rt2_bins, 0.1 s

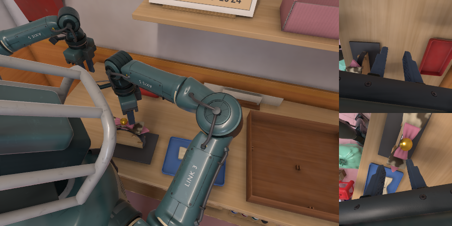R 326 98 221, -2 -1 -100, 56 83 -2, 40. L 375 359 247, 0 0 -100, 97 24 0, 30. Base. Camera 43 -272 783, 51 37 -77, 60 -80 1

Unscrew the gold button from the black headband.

0 127 137 128 128 128 113 162 127 135 126 128 126 138 186 128 128 128
